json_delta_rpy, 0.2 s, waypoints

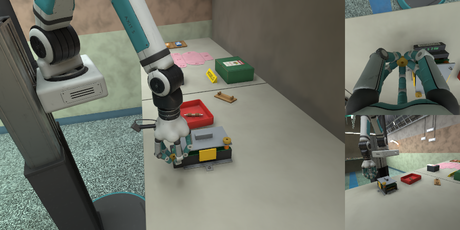R 270 -359 92, 0 -1 -100, 99 16 0, 20, tips 0 -19 146, 18 -5 146, 11 14 145, -10 14 146, -18 -6 146. Base. Camera 63 -825 555, 36 77 -52, 88 -47 -9

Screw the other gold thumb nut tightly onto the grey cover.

{"arm": {"position": {"x": 18.8, "y": 22.7, "z": 10.5}, "rotation": {"roll": 0.6, "pitch": -0.1, "yaw": 25.8}, "grip": 0.03, "thumb": {"thumb_x": 0.0, "thumb_y": 8.7, "thumb_z": -4.3}, "index": {"index_x": -14.9, "index_y": 4.1, "index_z": -8.0}, "middle": {"middle_x": -7.6, "middle_y": -9.9, "middle_z": -6.5}, "ring": {"ring_x": 8.4, "ring_y": -11.2, "ring_z": -7.2}, "little": {"little_x": 13.0, "little_y": 3.9, "little_z": -7.1}}, "base": {"forward": -0.2, "left": 0.0, "turn_left": 0.0}}
